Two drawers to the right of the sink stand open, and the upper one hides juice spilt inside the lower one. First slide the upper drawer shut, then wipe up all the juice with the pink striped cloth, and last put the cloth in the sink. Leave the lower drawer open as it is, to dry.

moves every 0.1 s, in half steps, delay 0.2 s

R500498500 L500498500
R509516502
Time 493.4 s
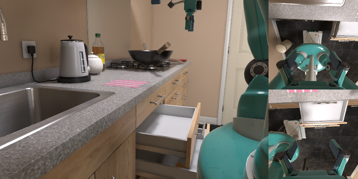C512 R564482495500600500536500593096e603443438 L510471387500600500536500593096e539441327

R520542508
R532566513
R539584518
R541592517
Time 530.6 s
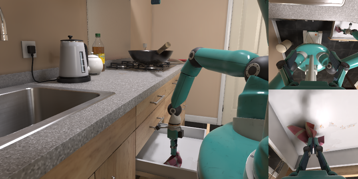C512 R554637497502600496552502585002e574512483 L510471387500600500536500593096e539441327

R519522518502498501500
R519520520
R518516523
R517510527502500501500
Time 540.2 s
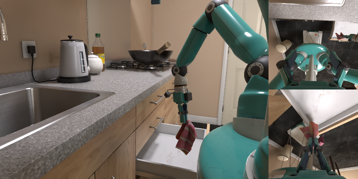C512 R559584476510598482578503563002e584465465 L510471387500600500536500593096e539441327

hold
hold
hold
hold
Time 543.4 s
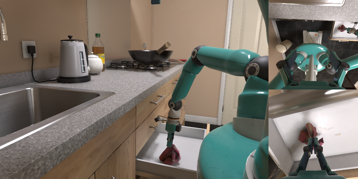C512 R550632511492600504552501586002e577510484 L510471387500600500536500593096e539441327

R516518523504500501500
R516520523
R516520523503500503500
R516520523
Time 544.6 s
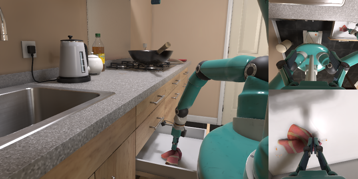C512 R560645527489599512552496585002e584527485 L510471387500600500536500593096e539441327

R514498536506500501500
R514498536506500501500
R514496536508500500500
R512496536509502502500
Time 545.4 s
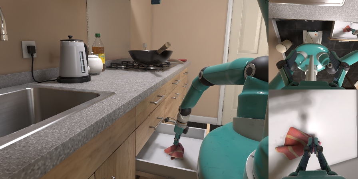C512 R567645544487596523553487584002e588535485 L510471387500600500536500593096e539441327

R512496536509500502500
R514496534507502503500
R514496532506502501500
R508498519
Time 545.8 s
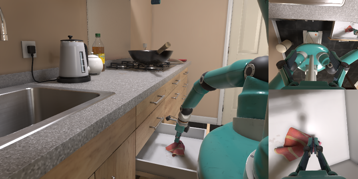C512 R569644551486595527553484583002e589539484 L510471387500600500536500593096e539441327

R502498508
hold
hold
R501474498
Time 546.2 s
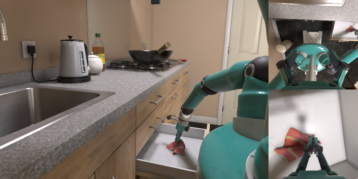C512 R571645555487595530554482582002e590543483 L510471387500600500536500593096e539441327

R503448495
R504432491
R505432487
R507432484
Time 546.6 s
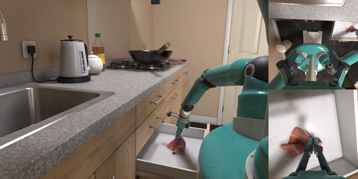C512 R571638554487594530554481582002e591535485 L510471387500600500536500593096e539441327

R511432477496500499500
R515430468482502494500
R519430459471504490500
R522434452464506488500
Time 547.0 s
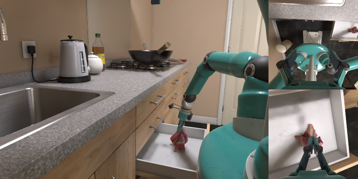C512 R573623550488595528554483582002e593516487 L510471387500600500536500593096e539441327

R522436446464506488500
R519438440464506488500
R514444435464506488500
R504448427471506490500
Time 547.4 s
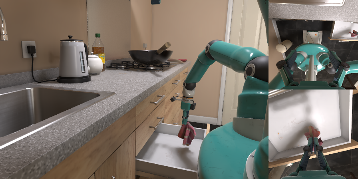C512 R577609539496600504557499582002e593503485 L510471387500600500536500593096e539441327

R494452421482510492500
R482456412490512492500
R472462406494512493500
R466466405496512493500
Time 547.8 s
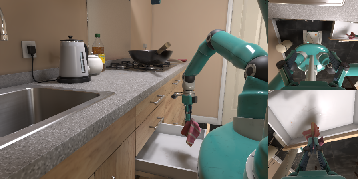C512 R577598523503599487562508578002e593492482 L510471387500600500536500593096e539441327

R463468404496512493500
R461470404497514495500
R461470404497514495500
R461470404497512495500
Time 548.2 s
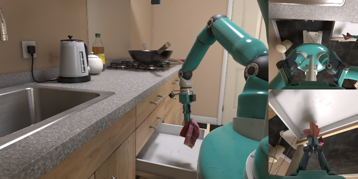C512 R569591502507599485569506572002e590478475 L510471387500600500536500593096e539441327

R464470408497512495500
R470474423497510495500
R476482442499508496500
R488490468
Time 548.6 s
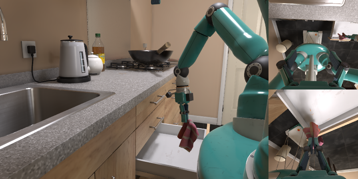C512 R561585482510598483576504565002e585468468 L510471387500600500536500593096e539441327

R498496490498502500500
hold
R500498502
hold
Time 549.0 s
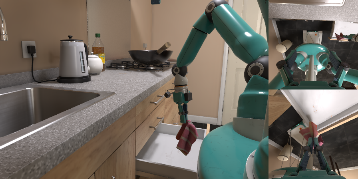C512 R559584476510598482578503563002e584465465 L510471387500600500536500593096e539441327

hold
hold
hold
hold
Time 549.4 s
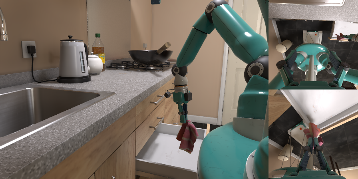C512 R559584476510598482578503563002e584465465 L510471387500600500536500593096e539441327

hold
R495468497503504503500 L492498475
R490436492505506505500 L483498453
R487412487506508509500 L480496441
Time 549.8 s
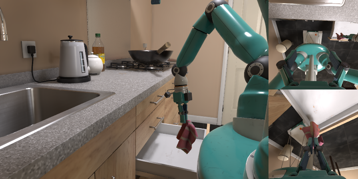C512 R558582476509598483579504562002e584463464 L510471385500600500536500593096e539441325

R484400485507510511500 L484496448
R483394488507510511500 L492498473
R483394488508510508500
R483394488508510508500 L500498500
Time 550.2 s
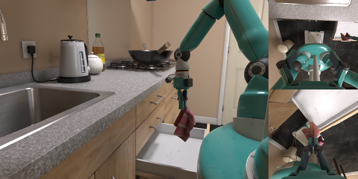C512 R555564473502599488582505557002e591453454 L506471375500600500536500593096e539439318

R483394488507510511500
R483394488507510511500
R480394486507510511500
R476394487509512510500
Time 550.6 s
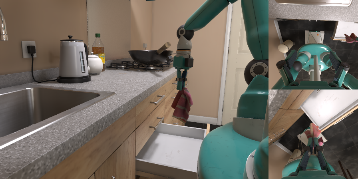C512 R552541471494600494585508552002e601443439 L506471375500600500536500593096e539439317

R470396486509512510500
R459402481509512512500
R446410480509512512500
R429422477505512513500
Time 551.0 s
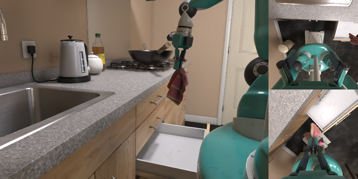C512 R546518467486599502589512545002e611440429 L506471375500600500536500593096e539439318

R416436474503512514500
R405454473501510512500
R401468470499510513500
R397482471497510513500
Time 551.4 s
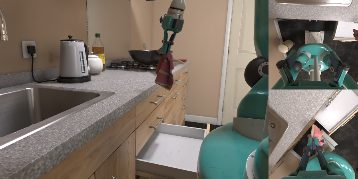C512 R530503462478597508591518537002e611440430 L506471375500600500536500593096e539439317

R395492471499510513500
R393498471499508513500
R393500471499508513500
R395500471499508513500
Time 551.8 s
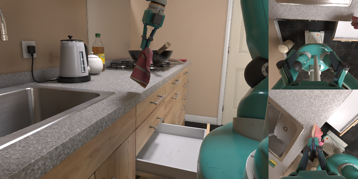C512 R505500455470595509592527530002e593441434 L506471375500600500536500593096e539439317

R395500471499508513500
R395498471499508513500
R395500471499508513500
R395500471499508513500
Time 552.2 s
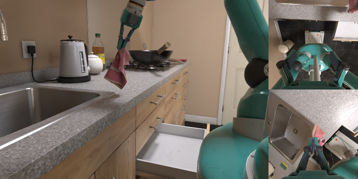C512 R485500449464593510591533525002e579444434 L506471375500600500536500593096e539439317

R395500471499508513500
R395500471501510512500
R395502473501510512500
R395510473499508513500
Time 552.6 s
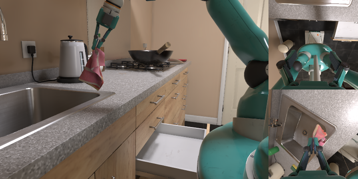C512 R459500442456589512589541517002e556453429 L506471375500600500536500593096e539439317

R400524476499508513500
R413548481500508508500
R431572485499506502500
R455592494497502497500
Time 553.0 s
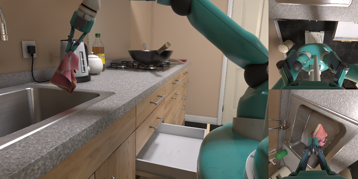C512 R440504437451586514587547512002e541463424 L506471375500600500536500593096e539439317

R476602502499500494500
R488604503499500494500
R495606503499500494500
R495606503498500492500
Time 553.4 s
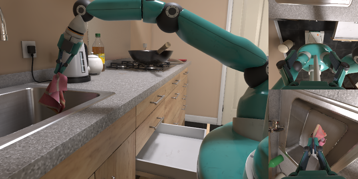C512 R431528436455588513589544510002e529479422 L506471375500600500536500593096e539439317

R495604503496500493500
R495596503497500495500
R497588505499500496500
R497578505
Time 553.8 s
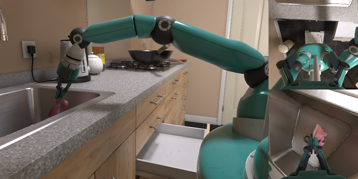C512 R430548437459591511591540509002e525486424 L506471375500600500536500593096e539439317

R499568502
R499558504500500500500
R499546504
R500526500
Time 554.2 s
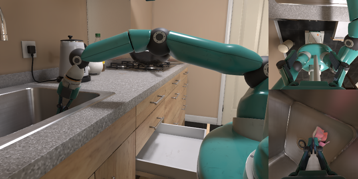C512 R429565438461591511592538509002e522496425 L506471375500600500536500593096e539439317

R500506500
hold
hold
hold
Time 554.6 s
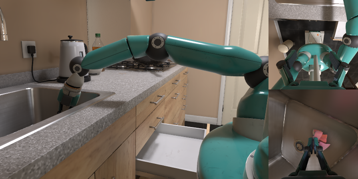C512 R429571438461591511592538509002e521500425 L506471375500600500536500593096e539439317

hold
L501496498
L501494498
hold
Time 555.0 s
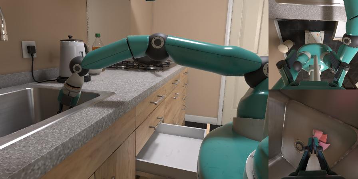C512 R429571438461591511592538509002e521500425 L506471375500600500536500593096e539439317

hold
hold
R502496500500500500537
hold
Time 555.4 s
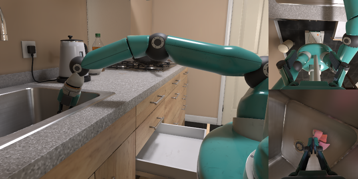C512 R429571438461591511592538509002e521500425 L506470375500600500536500593096e539439317

hold
hold
hold
hold
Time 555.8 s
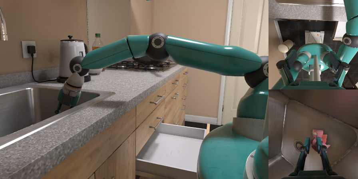C512 R429570438461591511592538509027e521500425 L506471375500600500536500593096e539439317

hold
hold
R502486500500500500518
R504464499
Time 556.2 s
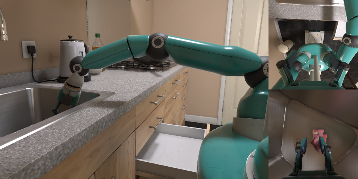C512 R429570438461591511592538509039e521500425 L506471375500600500536500593096e539439317

R508444498500500500539
R512434497
R516424498500500500533
R523412501
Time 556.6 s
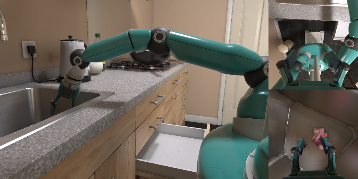C512 R430562438461591511592538509062e522495425 L506471375500600500536500593096e539439317

R531404503500500500514
R543402507500500502500
R552404511501500504500
R561410515501500506500
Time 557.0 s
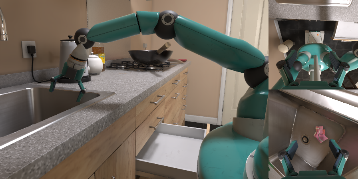C512 R435544439460591511592539509096e528482426 L506471375500600500536500593096e539439317

R559424515502500508500
R548442512501500506500
R530464507
R513484503500500500500
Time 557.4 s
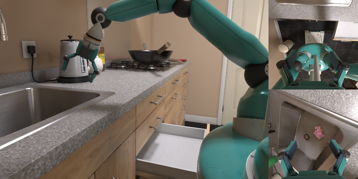C512 R448526442455589513589544510096e543464430 L506470375500600500536500593096e539439317

hold
hold
hold
hold
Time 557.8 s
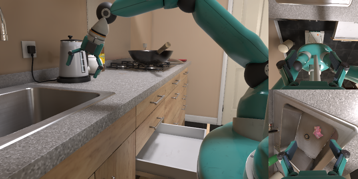C512 R450523442455588513589544510096e547460431 L506471375500600500536500593096e539439317

L502498500
hold
hold
hold
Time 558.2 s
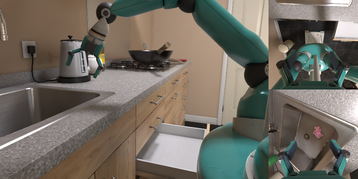C512 R450523442455588513589544510096e547460431 L506471375500600500536500593096e539439317

hold
hold
hold
hold
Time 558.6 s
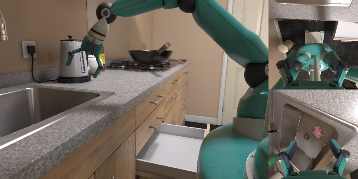C512 R450523442455588513589544510096e547460431 L506471375500600500536500593096e539439317

hold
hold
hold
hold
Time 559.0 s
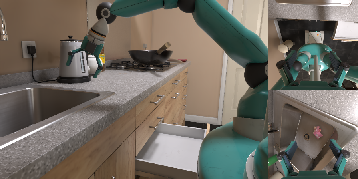C512 R450523442455588513589544510096e547460431 L506471375500600500536500593096e539439317

done
